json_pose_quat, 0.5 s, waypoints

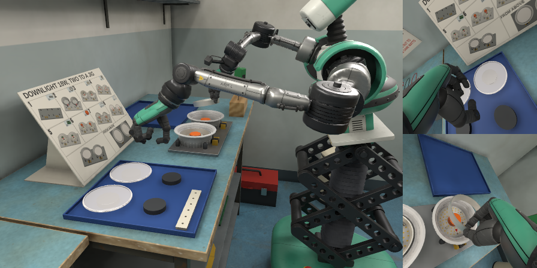R 509 14 921, 0 0 -100, 70 -71 0, 0, tips 15 42 124, 16 53 125, 6 45 63, -10 43 56, -22 42 51. L 591 468 904, -1 0 -100, -98 -18 1, 14, tips 17 -26 106, 18 -68 108, 6 -44 74, -10 -40 66, -21 -39 59. Base. Camera 279 1169 1229, 22 -91 -36, -97 -24 0
{"right": {"position": [0.509, 0.014, 0.921], "rotation": [0.001, 0.924, 0.381, -0.002], "gripper": 0.000, "thumb": [0.015, 0.042, 0.124], "index": [0.016, 0.053, 0.125], "middle": [0.006, 0.045, 0.063], "ring": [-0.010, 0.043, 0.056], "little": [-0.022, 0.042, 0.051]}, "left": {"position": [0.591, 0.468, 0.904], "rotation": [0.004, 0.767, -0.642, -0.001], "gripper": 0.014, "thumb": [0.017, -0.026, 0.106], "index": [0.018, -0.068, 0.108], "middle": [0.006, -0.044, 0.074], "ring": [-0.010, -0.040, 0.066], "little": [-0.021, -0.039, 0.059]}, "base": [0.000, 0.000, 0.000]}

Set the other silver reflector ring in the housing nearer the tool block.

{"right": {"position": [0.511, 0.012, 0.893], "thumb": [0.021, 0.069, 0.111], "index": [0.023, 0.026, 0.111]}, "left": {"position": [0.591, 0.469, 0.904], "rotation": [0.004, 0.766, -0.643, 0.000], "gripper": 0.015, "index": [0.017, -0.068, 0.108], "middle": [0.006, -0.043, 0.074], "ring": [-0.010, -0.040, 0.065]}}
